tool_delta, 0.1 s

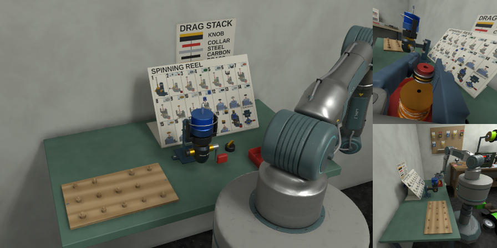R 317 714 1140, -98 0 22, 22 0 98, 34. Base. Camera 836, 1 52 85, 100 -2 0

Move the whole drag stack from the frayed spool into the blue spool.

R529493512500500500495 B500500500
